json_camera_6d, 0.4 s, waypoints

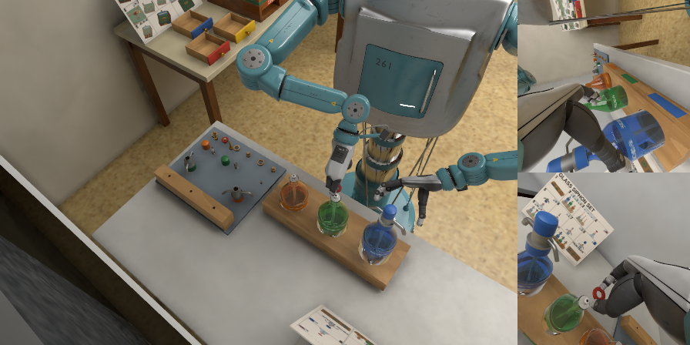R 211 39 1030, 7 60 80, -53 70 -48, 11, tips 14 29 124, 15 65 125, 6 45 62. L 398 108 1085, -49 86 16, 75 50 -44, 96, tips 15 20 119, 21 -113 120, 4 -114 121. Base. Camera 1896, -9 -57 -82
{"right": {"position": [0.211, 0.039, 1.030], "rotation": [0.847, 0.386, -0.367, -0.527, 0.703, -0.477], "gripper": 0.011, "thumb": [0.014, 0.029, 0.124], "index": [0.015, 0.065, 0.125], "middle": [0.006, 0.045, 0.062]}, "left": {"position": [0.398, 0.108, 1.085], "rotation": [0.452, 0.096, 0.887, 0.747, 0.503, -0.435], "gripper": 0.096, "thumb": [0.015, 0.020, 0.119], "index": [0.021, -0.113, 0.120], "middle": [0.004, -0.114, 0.121]}, "base": [0.000, 0.000, 0.000]}

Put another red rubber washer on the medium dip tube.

{"right": {"position": [0.213, 0.045, 1.039], "rotation": [0.847, 0.384, -0.368, -0.527, 0.702, -0.479], "gripper": 0.000, "thumb": [0.016, 0.039, 0.121], "index": [0.017, 0.054, 0.122], "middle": [0.006, 0.045, 0.063]}, "left": {"position": [0.397, 0.108, 1.085], "rotation": [0.459, 0.101, 0.883, 0.741, 0.505, -0.443], "gripper": 0.096, "thumb": [0.016, 0.020, 0.120], "index": [0.022, -0.113, 0.120], "middle": [0.004, -0.112, 0.122]}, "base": [-0.001, 0.000, 0.000]}
